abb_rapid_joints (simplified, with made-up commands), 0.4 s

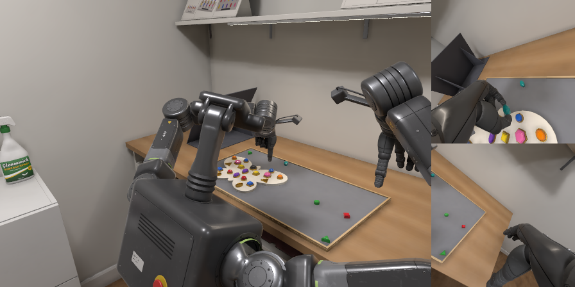R joints 150 60 -67 110 -81 112 -128, 436 -276 245, 0 0 -100, 100 0 0, 96, tips 15 -12 123, 21 106 124, 4 106 125, -13 107 122, -28 104 102. L joints 145 37 -106 99 79 -97 98, 611 217 79, 1 1 -100, -74 -68 -1, 13, tips 15 -27 124, 16 -65 125, 7 -44 64, -10 -41 58, -21 -41 52. Torso joints 70. Base. Camera -215 -515 561, 58 73 -36, 77 -63 -6
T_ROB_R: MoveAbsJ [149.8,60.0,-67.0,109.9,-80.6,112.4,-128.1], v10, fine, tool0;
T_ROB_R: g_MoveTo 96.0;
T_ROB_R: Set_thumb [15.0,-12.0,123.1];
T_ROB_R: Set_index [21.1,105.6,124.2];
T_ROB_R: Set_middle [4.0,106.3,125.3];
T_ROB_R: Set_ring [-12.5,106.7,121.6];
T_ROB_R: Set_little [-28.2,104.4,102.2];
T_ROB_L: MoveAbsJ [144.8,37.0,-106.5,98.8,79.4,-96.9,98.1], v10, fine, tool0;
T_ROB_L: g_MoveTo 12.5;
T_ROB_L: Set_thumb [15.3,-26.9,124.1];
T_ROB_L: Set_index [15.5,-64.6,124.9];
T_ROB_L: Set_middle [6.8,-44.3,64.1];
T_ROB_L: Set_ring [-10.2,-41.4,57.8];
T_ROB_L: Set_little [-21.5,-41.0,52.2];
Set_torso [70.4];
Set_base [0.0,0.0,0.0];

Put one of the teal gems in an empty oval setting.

T_ROB_R: MoveAbsJ [149.7,60.0,-67.1,110.0,-80.7,112.3,-128.1], v10, fine, tool0;
T_ROB_L: MoveAbsJ [150.6,60.2,-104.4,120.6,79.6,-92.0,79.8], v300, fine, tool0;
T_ROB_L: g_MoveTo 0.0;
T_ROB_L: Set_thumb [15.9,-33.3,122.5];
T_ROB_L: Set_index [16.4,-58.1,123.2];
T_ROB_L: Set_middle [6.8,-44.4,63.9];
T_ROB_L: Set_ring [-10.5,-41.6,57.7];
T_ROB_L: Set_little [-21.1,-41.1,52.0];
Set_base [-0.1,0.0,0.0];
